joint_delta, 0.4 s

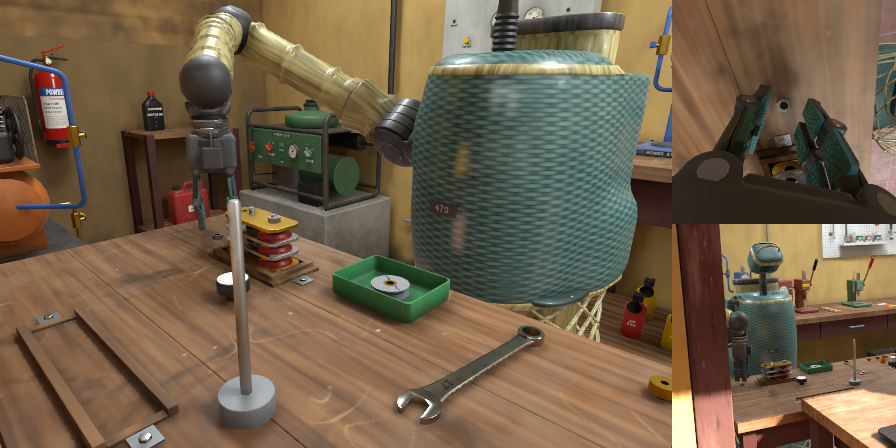R joints 140 53 46 129 -68 -73 -5, 555 -234 845, 0 0 -100, -92 39 0, 38. Torso joints 416. Camera 880 506 1075, -60 -74 -30, -77 63 0

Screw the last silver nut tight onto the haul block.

R483499487505478519485492
